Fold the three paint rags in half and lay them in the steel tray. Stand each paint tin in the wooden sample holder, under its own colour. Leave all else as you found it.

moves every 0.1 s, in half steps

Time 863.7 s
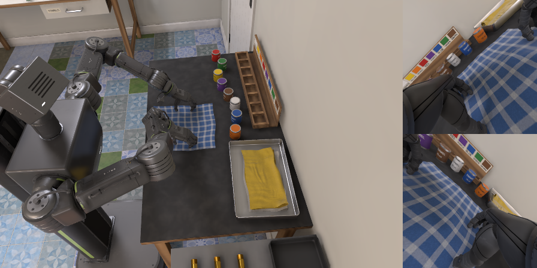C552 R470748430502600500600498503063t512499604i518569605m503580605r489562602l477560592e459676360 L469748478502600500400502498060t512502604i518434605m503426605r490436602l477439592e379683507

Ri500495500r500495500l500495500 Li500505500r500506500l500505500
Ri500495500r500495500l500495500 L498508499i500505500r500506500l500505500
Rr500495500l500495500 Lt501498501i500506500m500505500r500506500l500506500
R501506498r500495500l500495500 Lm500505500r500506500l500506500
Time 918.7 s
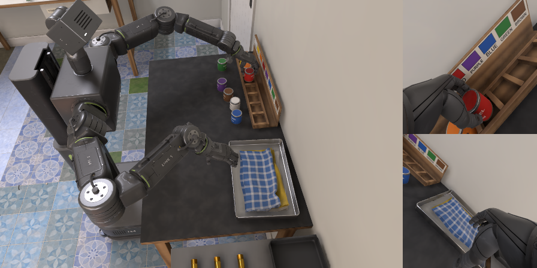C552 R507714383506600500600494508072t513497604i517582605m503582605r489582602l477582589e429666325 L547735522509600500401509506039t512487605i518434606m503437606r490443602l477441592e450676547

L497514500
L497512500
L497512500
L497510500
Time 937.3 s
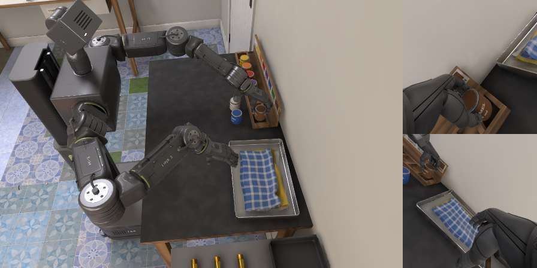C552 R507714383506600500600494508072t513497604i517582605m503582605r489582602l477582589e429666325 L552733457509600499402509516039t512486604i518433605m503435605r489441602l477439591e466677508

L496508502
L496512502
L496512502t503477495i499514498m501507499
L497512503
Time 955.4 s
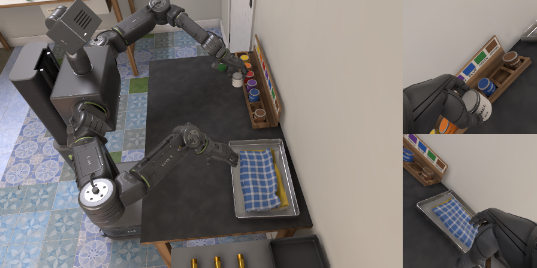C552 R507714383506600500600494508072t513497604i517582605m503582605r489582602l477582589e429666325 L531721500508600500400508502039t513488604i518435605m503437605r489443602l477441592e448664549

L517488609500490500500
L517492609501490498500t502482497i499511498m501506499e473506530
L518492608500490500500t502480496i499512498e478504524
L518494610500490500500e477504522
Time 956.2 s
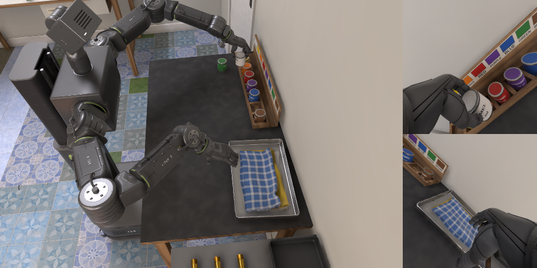C552 R507714383506600500600494508072t513497604i517582605m503582605r489582602l477582589e429666325 L537720535508600501401508491039t513487604i518435605m503437606r489443602l477441592e440666557

L518500608501490498500t501482496e499516504
L517502609501490498500e502514501
L517504609500490500500
L517506609500490500500
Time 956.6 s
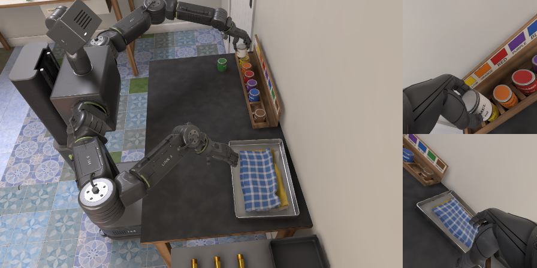C552 R507713383506600500600494508072t513497604i517582605m503582605r489582602l477582589e429666325 L541721553508600501401508485039t513487604i518435605m503437606r489443602l477441592e439669558

L516514601
L515528589501494498500t501482497i499511498
L510542570t501483497
L506552546
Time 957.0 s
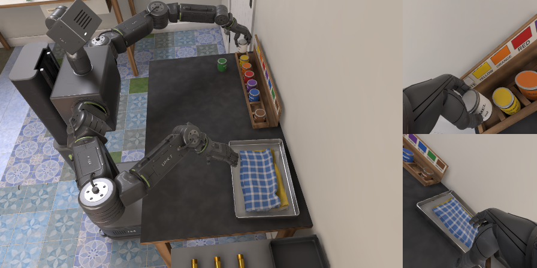C552 R507713383506600500600494508072t513497604i517582605m503582605r489582602l477582589e429666325 L543726567508600501402508482039t513487604i517435605m503437606r489443602l477441592e442674556

L503552525
L500544513
L499528504
hold
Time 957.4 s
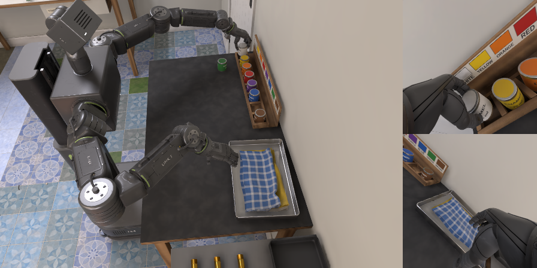C552 R507713383506600500600494508072t513497604i517582605m503582605r489582602l477582589e429666325 L544733570508600502402509482039t513487604i517435605m503437606r489443602l477441592e444679554

L497504500
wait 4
L497498497
hold
hold
L497496497
hold
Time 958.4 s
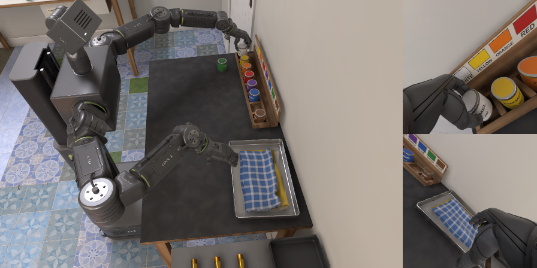C552 R507713383506600500600494508072t513497604i517582605m503582605r489582602l477582589e429666325 L544733570509600502402509482039t513487604i517435605m503437606r489443602l477441592e444679554

hold
L497498497
hold
L497500497
L496504499
L496508499
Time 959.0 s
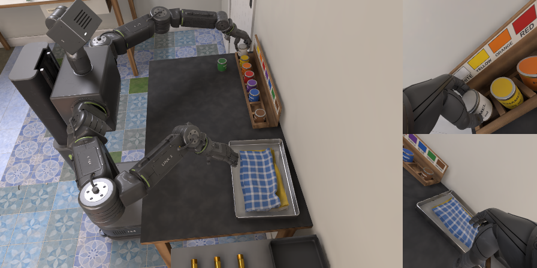C552 R507713383506600500600494508072t513497604i517582605m503582605r489582602l477582589e429666325 L544734569509600502402509482039t513487604i517435605m503437606r489443602l477441592e444679554

L496512499
L496512499
L496512499
L497512500
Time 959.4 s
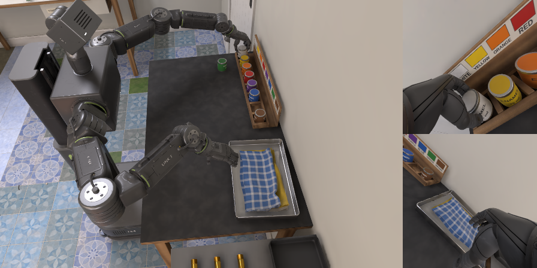C552 R507713383506600500600494508072t513497604i517582605m503582605r489582602l477582589e429666325 L543736569509600502402509482039t513487604i517435605m503437606r489443602l477441592e444680554

L497512500
L497512500
L497510500
L497508497
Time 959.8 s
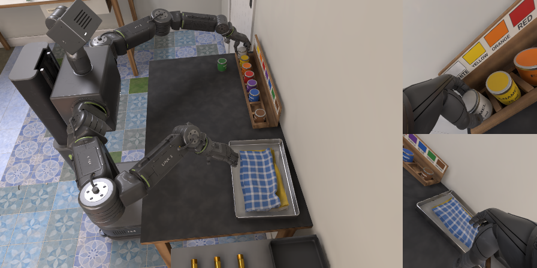C552 R507713383506600500600494508072t513497604i517582605m503582605r489582602l477582589e429666325 L543738570508600502402509482039t513487604i517435605m503437606r489443602l477441592e444682554

L497506497
L497506497
hold
L497502500
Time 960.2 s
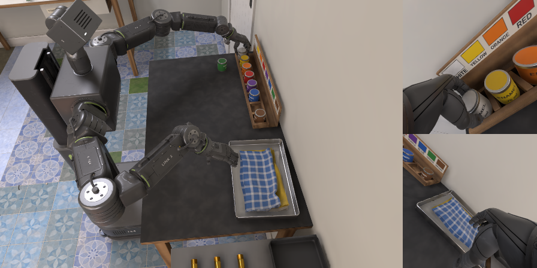C552 R507713383506600500600494508072t513497604i517582605m503582605r489582602l477582589e429666325 L543740570509600502402509482039t513487604i517435605m503437606r489443602l477441592e444682554

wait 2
L497500497
hold
Lt500482497i500511498m500507498
Lt500486498i500509499m500505498
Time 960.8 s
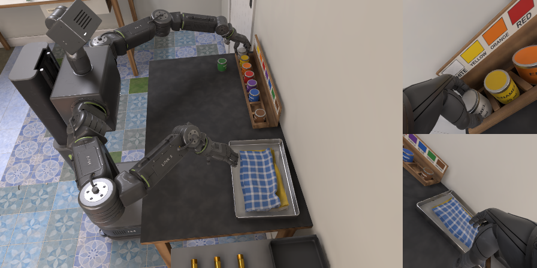C552 R507713383506600500600494508072t513497604i517582605m503582605r489582602l477582589e429666325 L543740569509600502402509482039t513487604i518435605m503437606r489443602l477441592e444682554

Lt500495500i500503500m500502500
L497500500t500501500i500499500m500499500r500499500l500499500
Li499499500m500499500r500498500l500498500
Lt500502500i499498500m500498500r500497500l500497500
Lt500502500i500498500m500497500r500497500l500497500
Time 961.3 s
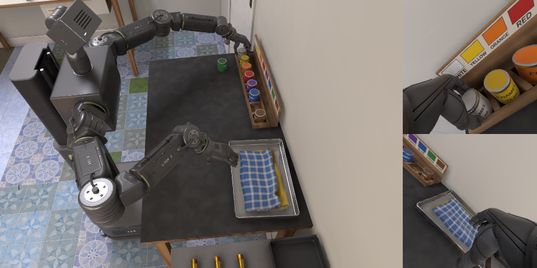C552 R507714383506600500600494508072t513497604i517582605m503582605r489582602l477582589e429666325 L543740570508600502402509482044t513490604i517432605m503435606r489441602l477438592e444683554

Lt500505500i500494500m500493500r500493500l500493500
Lt500509500i500490500m500488500r500483500l500484499
Lt500509500r500483500l500485498
Lt500506500
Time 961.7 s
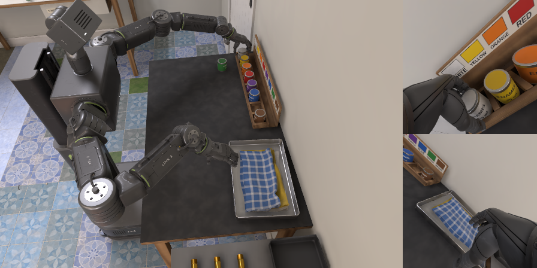C552 R507713383506600500600494508072t513497604i517582605m503582605r489582602l477582589e429666325 L543740570509600502402509482063t512498604i517423606m503423606r489424602l477423591e444683554

Lt500502500
hold
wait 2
L497488497
L497476497
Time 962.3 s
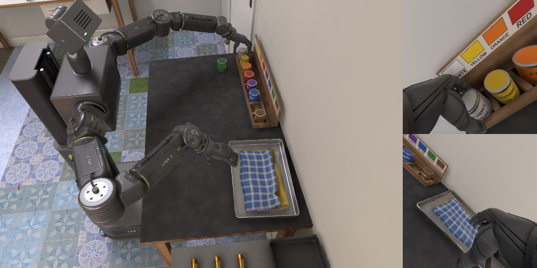C552 R507713383506600500600494508072t513497604i517582605m503582605r489582602l477582589e429666325 L543739569509600502402509482064t512499604i517422605m503422606r489422602l477424591e444682554

L494456498e495472506
L491442495
L473438486500502500500
L455442473
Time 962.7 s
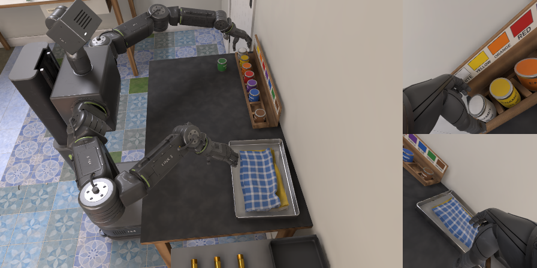C552 R507714383506600500600494508072t513497604i517582605m503582605r489582602l477582589e429666325 L541731568509600502402509483064t512499604i517422605m503422606r489422602l477424591e442677556

L438454462500504500500
L426466455498506499500
L420482450497506500500
L418496449497506500500
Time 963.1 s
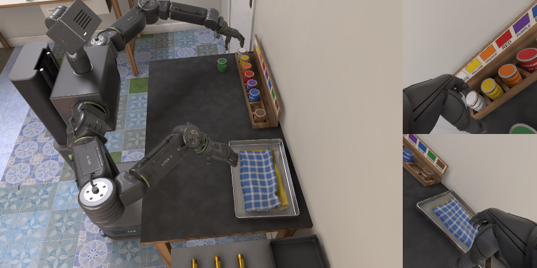C552 R507713383506600500600494508072t513497604i517582605m503582605r489582602l477582589e429666325 L530726561509600501402509485064t512499604i517422605m503422606r489422602l477424591e431672564

L419512447499506502500
L422528450499508502500e443502529
L434544457
L450556467
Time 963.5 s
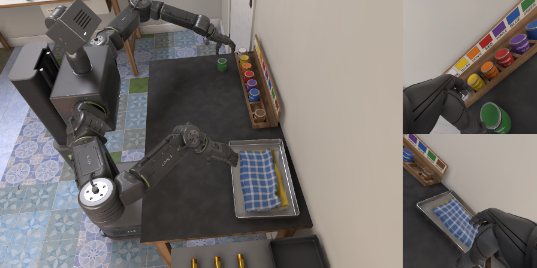C552 R507713383506600500600494508072t513497604i517582605m503582605r489582602l477582589e429666325 L519730554509600501401509488064t512499604i517422605m503422606r489422602l477424591e421672570

L466562478
L480560486
L489548494
L494536498
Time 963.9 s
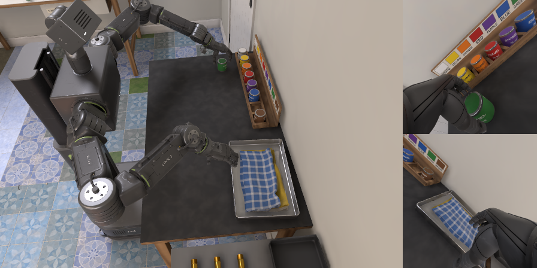C552 R507714383506600500600494508072t513497604i517582605m503582605r489582602l477582589e429666325 L516739552509600501401509489064t512499604i517422605m503422606r489422602l477424591e420675570

L496520499
hold
hold
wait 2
Lt500494500i500505500m500505500r500506500l499506500
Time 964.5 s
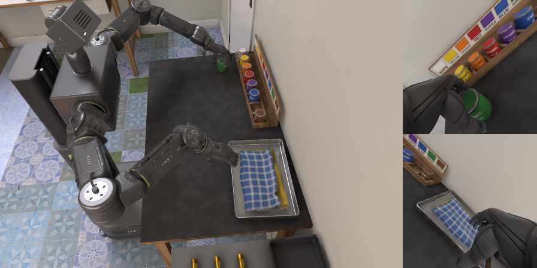C552 R507713383506600500600494508072t513497604i517582605m503582605r489582602l477582589e429666325 L516742551509600500401509489064t512499604i517422605m503422606r489422602l477424591e420676570

Lt500488500i500510500m500511500r500511500l499511500
Lt500488500i500511500m500512500r500512500l500511500
Lt500490500i500511500m500510500r500510500l500504500
Lt501490499i500505499m500503499r500505500l500501500
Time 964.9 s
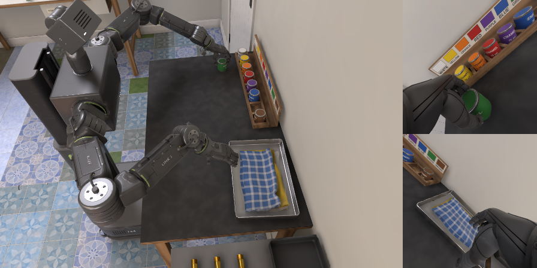C552 R507713383506600500600494508072t513497604i517582605m503582605r489582602l477582589e429666325 L516742551509600500401509489042t512488605i517433606m503434606r489434602l477435592e420676570

Lt502476494i500511498m500505498r500503500
Lt504461486i500519496m501509497
Lt504460484i500523495m501511497
Li499526493m501514496r500502500l500502500
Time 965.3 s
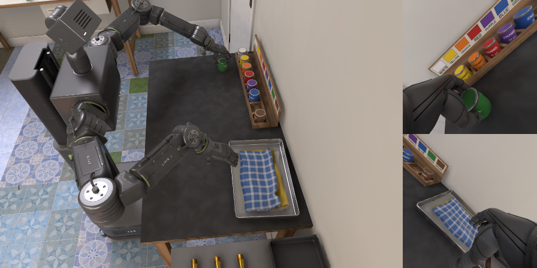C552 R507713383506600500600494508072t513497604i517582605m503582605r489582602l477582589e429666325 L516742552509600500401509489038t513483604i518432605m503434605r489437602l477435592e420676570

Lt504466487i499525494r500504500l500504500
Lt503470490i499521496m500513497
Lt503476493i499517497m500509498
Lt502481495i499514498m500508499
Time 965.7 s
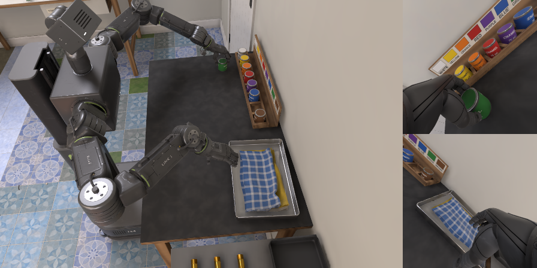C552 R507713383506600500600494508072t513497604i517582605m503582605r489582602l477582589e429666325 L516742551509600500401509489038t512484604i518432605m503434605r489441602l477439592e420676570

Lt502485497i499512499m501506499
L498496499t501489498i500510499
L498486499t501489498
L498474499t501487498i499511499
